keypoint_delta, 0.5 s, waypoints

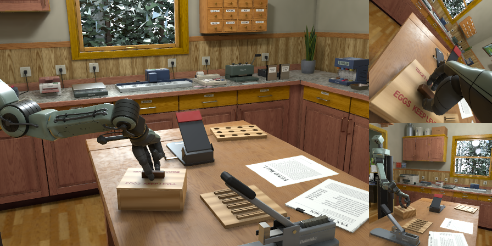R -115 473 1094, 26 97 0, 8 -2 100, 37, tips 19 29 148, 30 88 149, 8 82 149, -13 48 78. Base. Camera 574, -1 27 96, 100 2 0

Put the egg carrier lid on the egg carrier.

R501426500500500504499500495t500500500i501495501m501501500r500500502 B500500500
